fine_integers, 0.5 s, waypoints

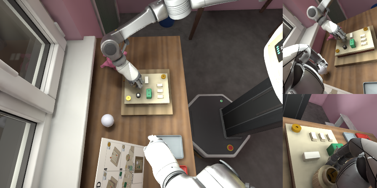R 635 -93 94, 0 -1 -100, -71 70 -1, 43, tips 14 21 134, 26 81 135, 7 80 135, -11 46 60. L 532 269 288, 0 0 -100, -50 86 0, 74, tips 9 10 133, 16 -112 134, 6 -47 80, -11 -43 71. Base. Camera 578 290 871, 2 -37 -93, -100 0 -3
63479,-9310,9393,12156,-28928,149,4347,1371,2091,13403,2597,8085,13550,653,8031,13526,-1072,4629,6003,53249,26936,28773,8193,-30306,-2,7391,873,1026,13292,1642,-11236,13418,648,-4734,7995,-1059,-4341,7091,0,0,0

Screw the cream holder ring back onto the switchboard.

63506,-9290,9188,12159,-28933,153,2897,1370,4088,13002,2426,7097,13423,699,7252,13312,-1071,4632,5996,53256,26926,28773,8192,-30305,1,7396,884,981,13328,1613,-11235,13421,626,-4675,7987,-1063,-4382,7064,2,-6,-3
